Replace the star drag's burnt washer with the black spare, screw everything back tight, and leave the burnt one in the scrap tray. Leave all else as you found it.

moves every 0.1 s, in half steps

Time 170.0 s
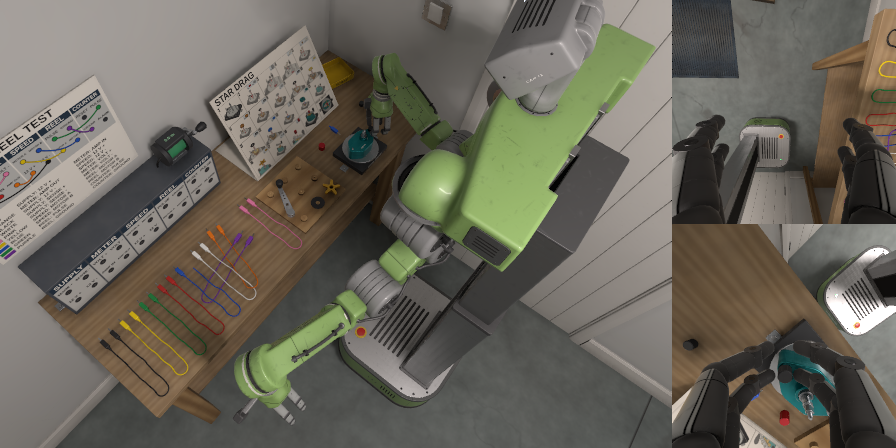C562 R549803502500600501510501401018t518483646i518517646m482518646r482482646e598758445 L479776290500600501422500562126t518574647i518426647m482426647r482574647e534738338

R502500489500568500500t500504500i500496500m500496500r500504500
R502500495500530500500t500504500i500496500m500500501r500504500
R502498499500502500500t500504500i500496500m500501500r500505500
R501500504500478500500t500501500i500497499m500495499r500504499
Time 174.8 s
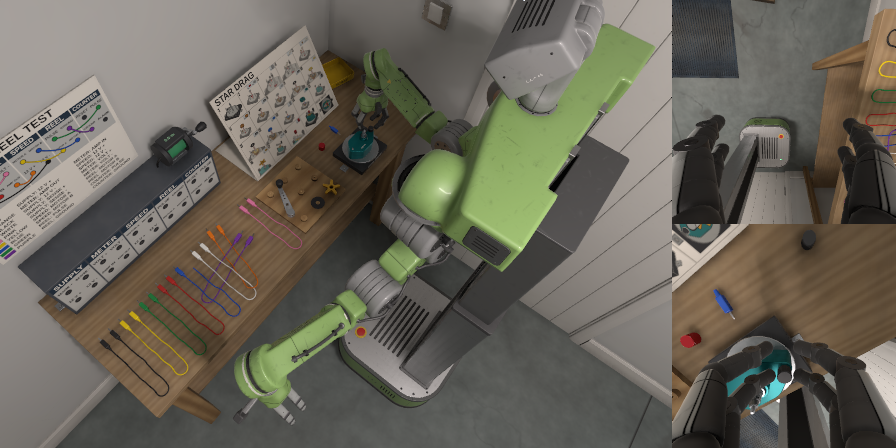C562 R543803505500600500597500525023t518480646i518519646m482519646r482481646e594752448 L479776290500600501422500562126t518574647i518426647m482426647r482574647e534738338

R521500499500616500500m500501500r500499500
R520500497498618501500m500499500
R518500491498618501500t500501500i500499500m500499500r500501500
R517500489500620500500
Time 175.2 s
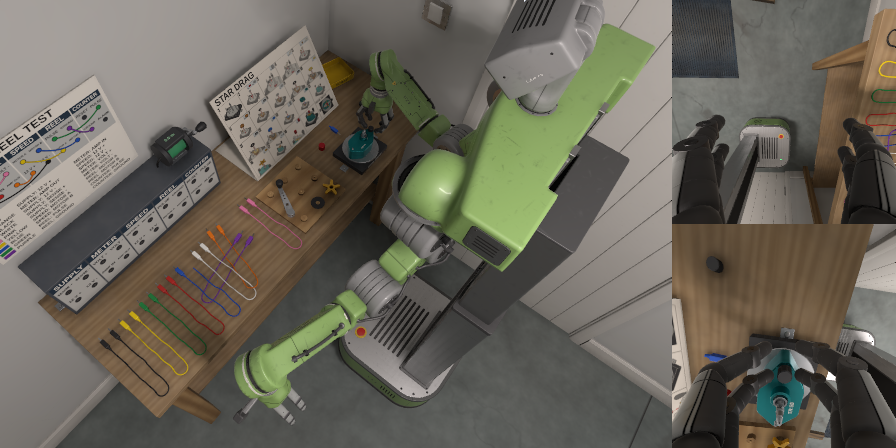C562 R547803505499600500588501453025t518480646i518521647m482520646r482480646e596755447 L479776290500600501422500562126t518574647i518426647m482426647r482574647e534738338

R514500486500620500500
R511500483498618501500t500503500i500496500m500497500r500503500
R506500483498618501500t500504500i500495500m500495500r500504500
R503500484500606500500t500504500i500495500r500504500
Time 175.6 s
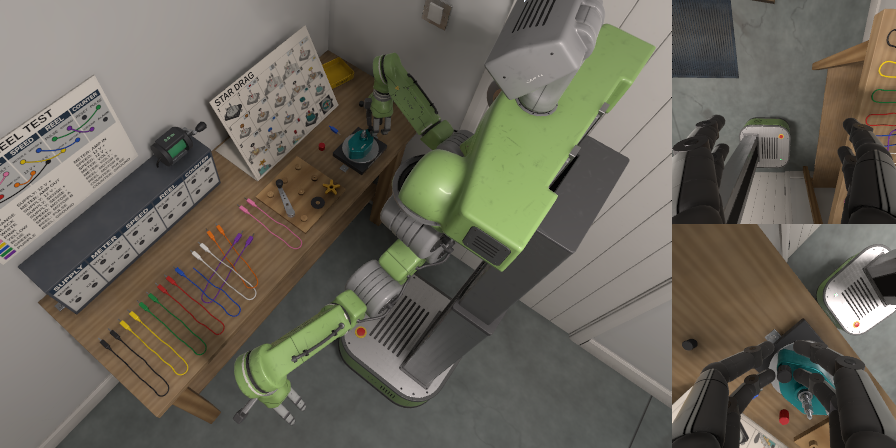C562 R549803501499600500510500401018t518483646i518517647m482517646r482482646e598758444 L479776290500600501422500562126t518574647i518426647m482426647r482574647e534738338

R502498489499568498500t500504500i500495500m500495500r500504500
R500498496500532500500t500504500i500495500m500501500r500504500
Rt501500500i500499500m500499500r500501500
Rt500503498i500494497m500491497r500508497
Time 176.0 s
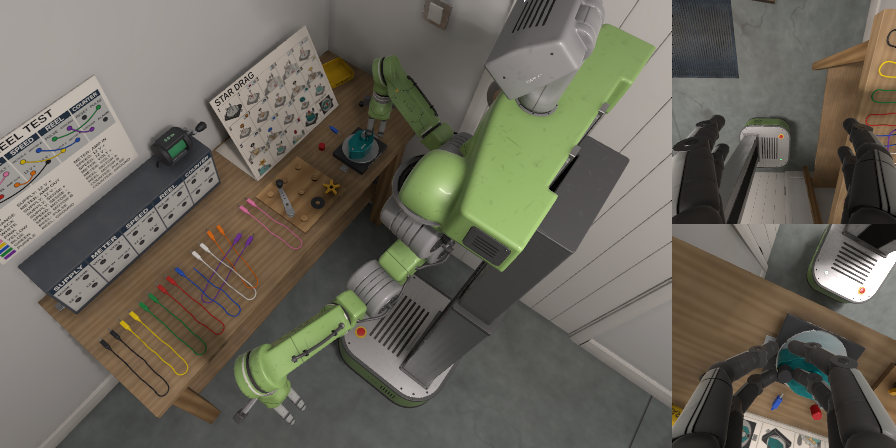C562 R549803500500600501477501403009t518487646i518512647m482517647r482485647e598759444 L479776290500600501422500562126t518574647i518426647m482426647r482574647e534738338

Rt500509496i500486493m500482493r500516493
Rt500515493i500478489m500475488r500524488
Ri500483492m500475488
Rt500504498i500493497m500482492r500516493
Rt500497501i500504502m500493497r500506498
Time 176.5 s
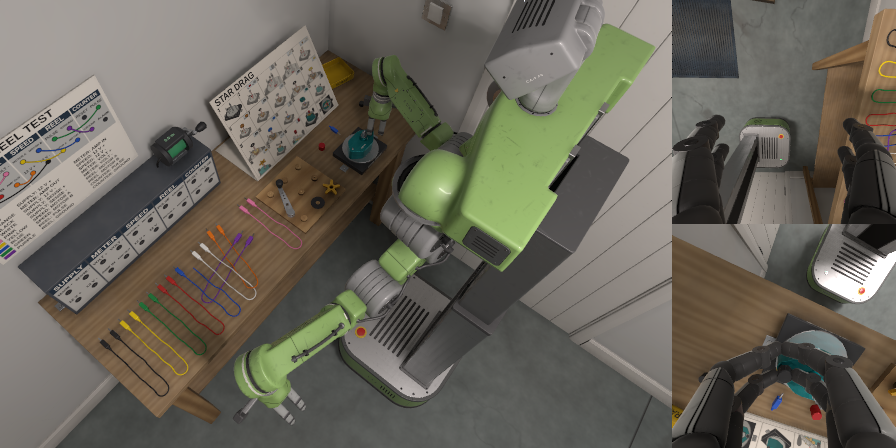C562 R549803500500600501478501402000t519492644i518504642m482514646r482486646e598759444 L479776290500600501422500562126t518574647i518426647m482426647r482574647e534738338

R504498500500494500500t500494502i500507503m500496499r500503499
R503498501500484500500i500507502
R503500508500448500500t500499500i500502500m500492497r500506498
R501500515500408500500t500508496i500490495m500483492r500516493
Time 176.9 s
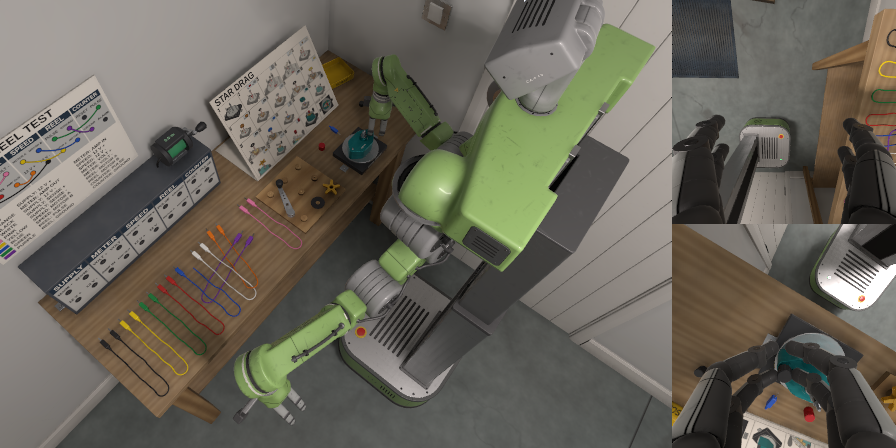C562 R549803501500600501495501400006t518487645i518510645m482515647r482485646e598759444 L479776290500600501422500562126t518574647i518426647m482426647r482574647e534738338

R500498517500386500500t500514494i500481491m500475488r500524489
R495498517500382500500r500523489
R493498515500382500500t500506497i500491495m500479490r500520491
R490498512500382500500t500499500i500501500m500489496r500510496
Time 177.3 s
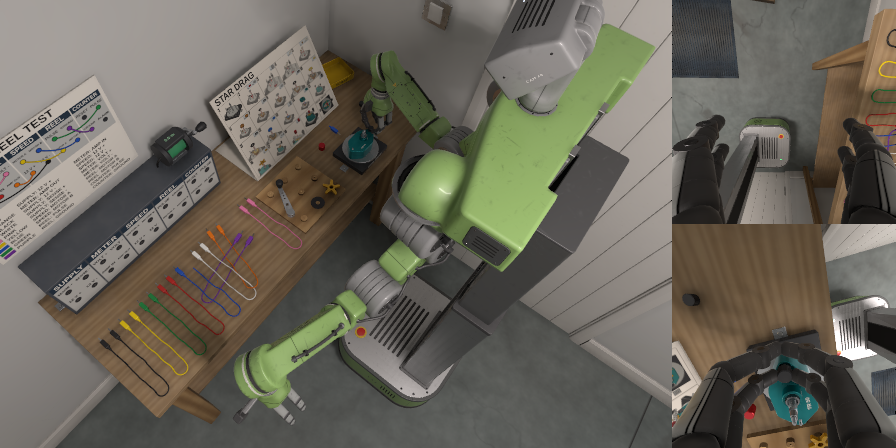C562 R547803504500600500571500429000t518492643i518503642m482514646r482486646e596755447 L479776290500600501422500562126t518574647i518426647m482426647r482574647e534738338

R488498509503380501500t500494502i500508503m500496499r500503499
R485498506501380502500r500503499
R485498501500382500500t500498501i500503501m500492497r500506498
R485498499500386500500t500504498i500494497m500487494r500512495
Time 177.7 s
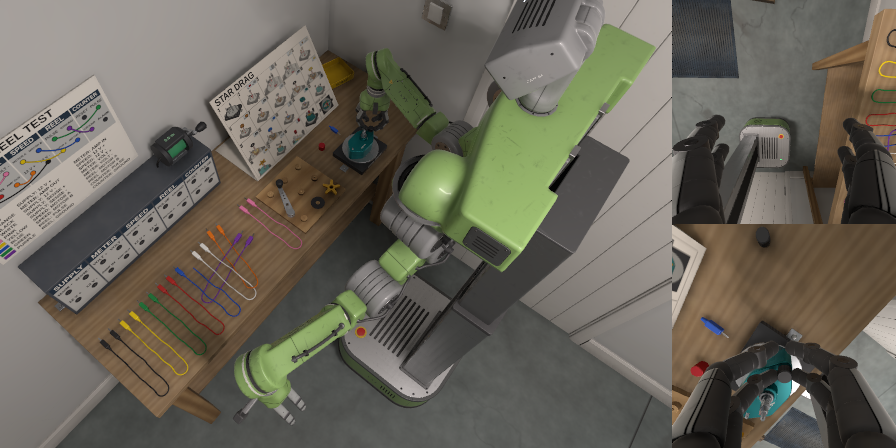C562 R544803505500600500600500498006t518487645i518510645m482515647r482485646e594752448 L479776290500600501422500562126t518574647i518426647m482426647r482574647e534738338

R491498499501420502500t500503499i500496498m500490496r500509497
R497498499501460502500t500496501i500505501m500498499r500501499
R500498500501492502500t500490503i500513504m500504501r500496501
R503498501500512500500i500513504m500505501r500495501
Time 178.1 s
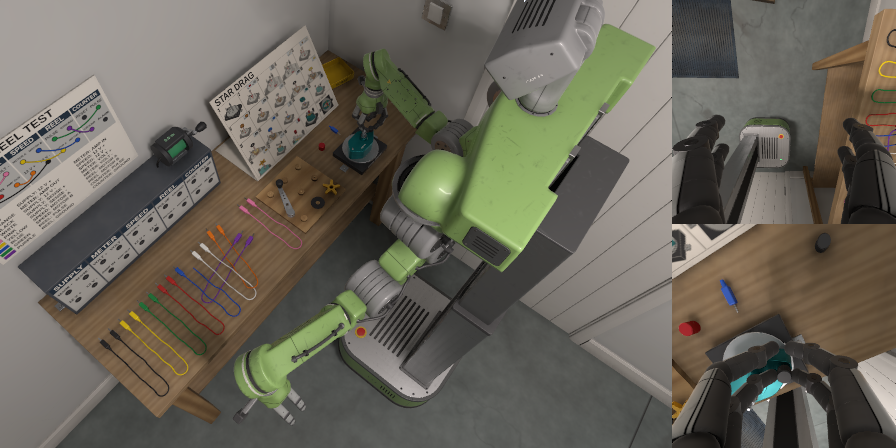C562 R542803505500600500590500544010t518485645i518511644m482516646r482484646e594751448 L479776290500600501422500562126t518574647i518426647m482426647r482574647e534738338

R510498503500552500500m500505500
R518500502500592500500m500503500
R522500501500614500500m500501500r500499500
R520500497500620500500
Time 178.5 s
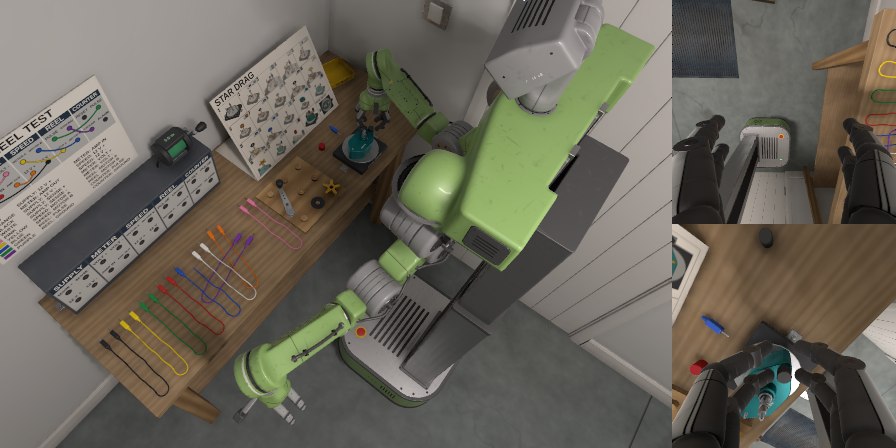C562 R544803505500600500600500500022t518481647i518519647m482520647r482480647e595753448 L479776290500600501422500562126t518574647i518426647m482426647r482574647e534738338

R519500493500620500500
R517500489500618500500
R514500486500618500500
R512500485498618501500t500502500i500497500m500497500r500503500
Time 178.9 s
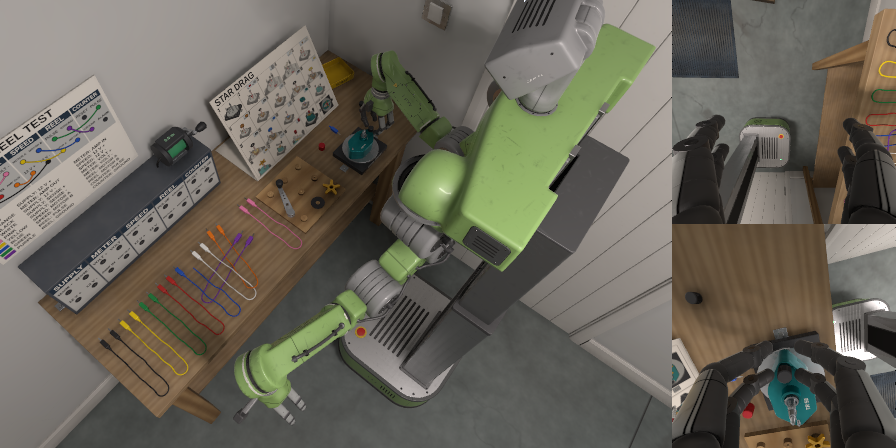C562 R548803503500600501556500417023t518480647i518519647m482520647r482480647e597756446 L479776290500600501422500562126t518574647i518426647m482426647r482574647e534738338

R508500482498618501500t500505500i500494500m500495500r500506500
R505500483500614500500t500505500m500495500
R502500489500582500500t500505500i500494500m500495500r500506500
R502498493500540500500i500498500m500497500r500502500
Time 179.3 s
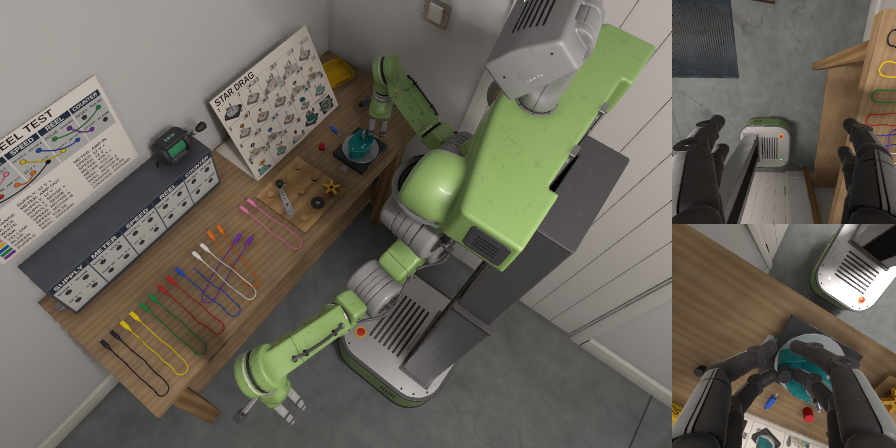C562 R549803500500600501484500401012t518486647i518514647m482516647r482485647e598759444 L479776290500600501422500562126t518574647i518426647m482426647r482574647e534738338

R502498499500508500500t500504498i500494497m500493497r500507497
R503500501500488500500t500508496i500487494m500485493r500516493
R501500508500448500500t500513493i500479489m500477488r500524488
R501498515500408500500t500512494i500482490m500476488r500525487
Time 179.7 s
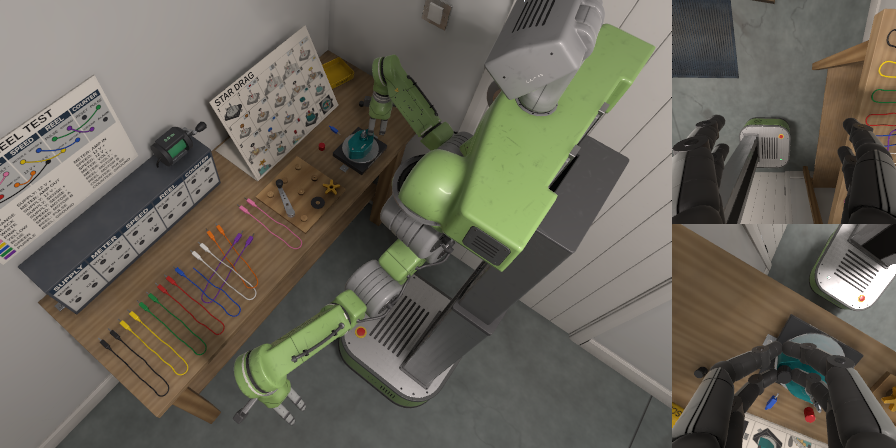C562 R549803501500600501494501400000t518492644i518504643m482514646r482486647e598758444 L479776290500600501422500562126t518574647i518426647m482426647r482574647e534738338

R498498518500386500500t500507497i500489495m500479491r500522490
R495498517500382500500t500499500i500499500m500489496r500511495
R492496514500380500500t500495502i500507503m500496499r500504499
R489498510500380500500
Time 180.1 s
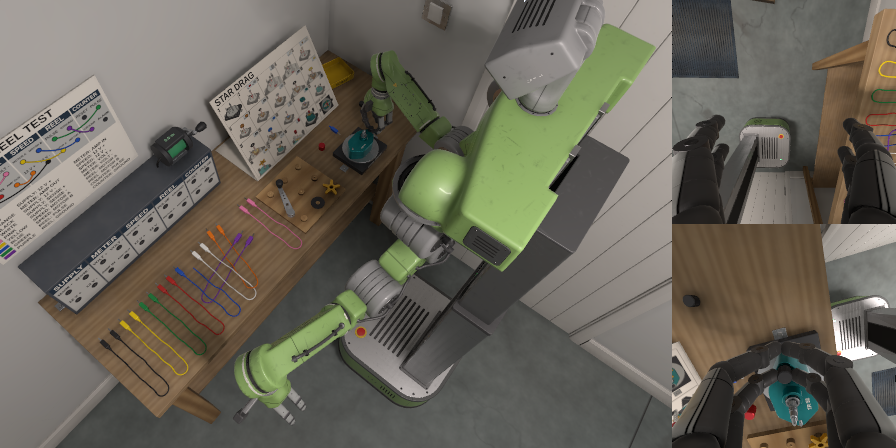C562 R548803504500600500563500422000t518491644i518504643m482515646r482486646e596755447 L479776290500600501422500562126t518574647i518426647m482426647r482574647e534738338

R486498509501382502500t500499500i500503500m500493497r500508497
R485498506501382502500t500507497i500491496m500483493r500517493
R485498501501382502500t500513494i500482491m500475488r500525488
R486498497500386500500i500484492e492492503
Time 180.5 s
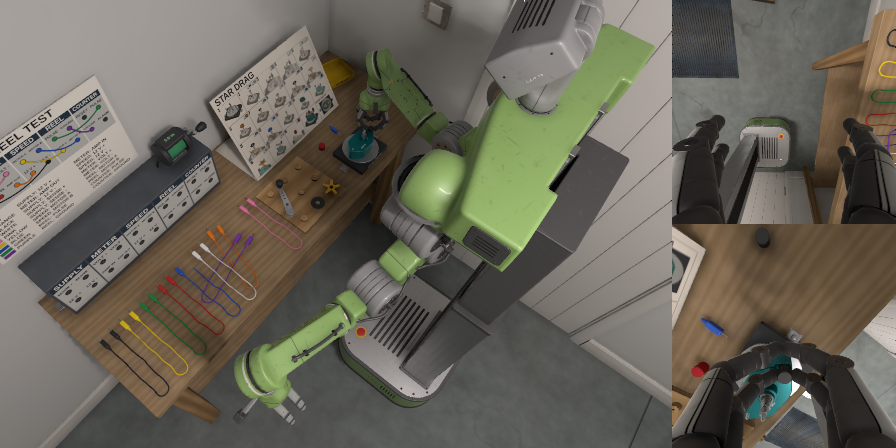C562 R544803505500600500600500508000t518492643i518504642m482514646r482486646e594752448 L479776290500600501422500562126t518574647i518426647m482426647r482574647e534738338

R490498497500418500500t500504498i500492496m500482492r500518492e494496502
R497498499501460502500t500495501i500506501m500494497r500506497e498498501
R502496499501492502500t500488503i500516504m500504500r500496500
R504498500500512500500t500488503i500517504m500505500r500494500
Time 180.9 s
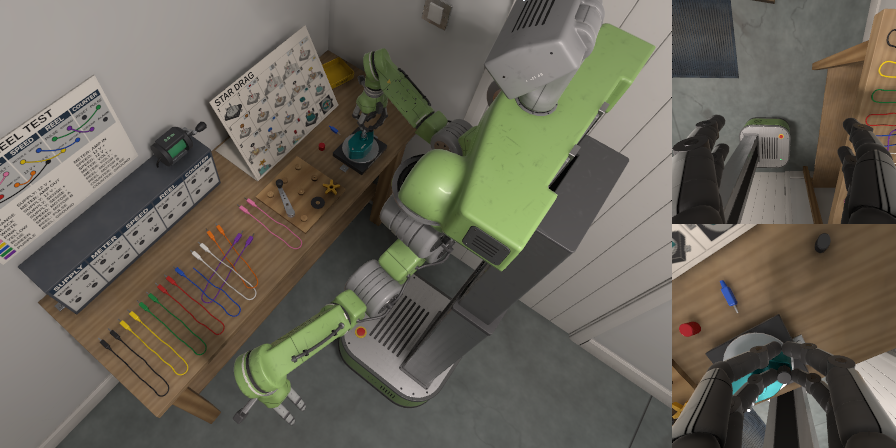C562 R542803505500600500590500545000t518490644i518506643m482515646r482485647e594752448 L479776290500600501422500562126t518574647i518426647m482426647r482574647e534738338

R510498503500552500500i500512503m500506500r500495500
R516500503500592500500m500503500
R520500501500614500500r500499500
R520500497500618500500
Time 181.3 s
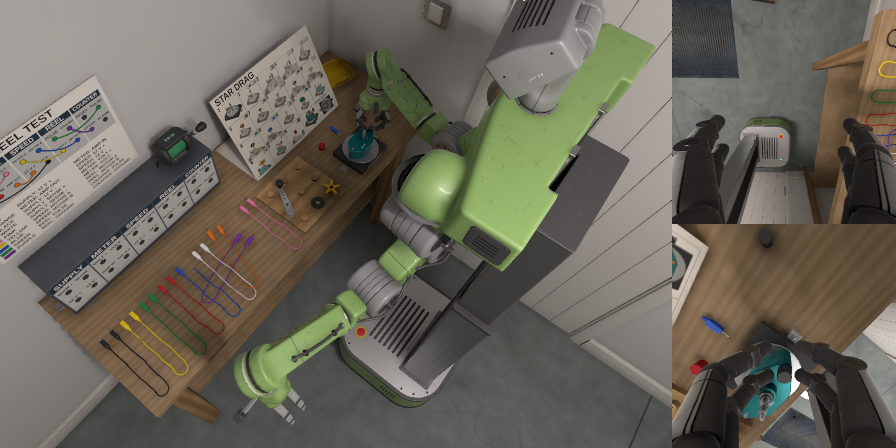C562 R545803505500600500599500489024t518480647i518520646m482520646r482480647e595753448 L479776290500600501422500562126t518574647i518426647m482426647r482574647e534738338

R519500493500618500500t500501500i500499500
R517500489500618500500
R514498486500618500500
R512500485500618500500t500502500i500499500m500499500r500502500
